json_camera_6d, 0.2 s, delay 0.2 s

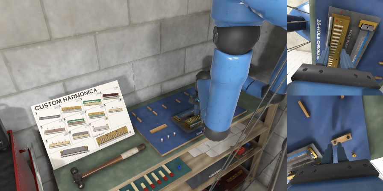R 423 14 1295, 5 86 51, 94 -20 26, 18. L 305 106 1153, 5 86 51, -52 -42 75, 37. Base. Camera 757, -5 -86 -51
{"right": {"position": [0.423, 0.014, 1.295], "rotation": [-0.325, -0.468, 0.822, 0.945, -0.203, 0.257], "gripper": 0.018}, "left": {"position": [0.305, 0.106, 1.153], "rotation": [-0.852, 0.305, -0.425, -0.521, -0.415, 0.746], "gripper": 0.037}, "base": [0.000, 0.000, 0.000]}

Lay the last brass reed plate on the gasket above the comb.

{"right": {"position": [0.422, 0.020, 1.301], "rotation": [-0.325, -0.468, 0.822, 0.945, -0.203, 0.257], "gripper": 0.018}, "left": {"position": [0.305, 0.106, 1.153], "rotation": [-0.852, 0.305, -0.425, -0.521, -0.416, 0.746], "gripper": 0.032}, "base": [0.000, 0.000, 0.000]}
